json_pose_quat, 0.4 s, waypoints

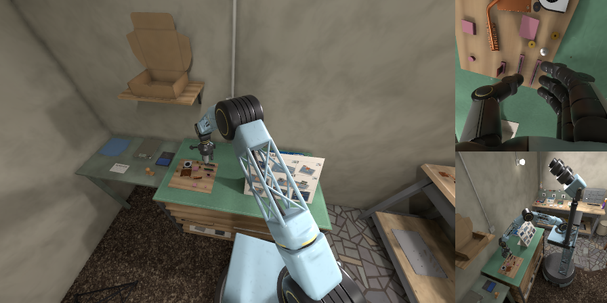R 629 534 900, -6 -1 -100, 95 32 -6, 29, tips 0 -27 176, 30 26 178, 0 25 178, -30 25 178. Base. Head 15 48. Camera 17 224 1741, 65 17 -74, 26 -97 0
{"arm": {"position": [0.629, 0.534, 0.900], "rotation": [0.019, -0.583, -0.812, 0.023], "gripper": 0.029, "thumb": [0.000, -0.027, 0.176], "index": [0.030, 0.026, 0.178], "middle": [0.000, 0.025, 0.178], "ring": [-0.030, 0.025, 0.178]}, "base": [0.000, 0.000, 0.000], "head": [0.260, 0.836]}

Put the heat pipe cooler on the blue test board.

{"arm": {"position": [0.517, 0.580, 0.881], "rotation": [0.020, -0.582, -0.812, 0.022], "gripper": 0.030, "middle": [0.000, 0.026, 0.178], "ring": [-0.030, 0.026, 0.178]}}
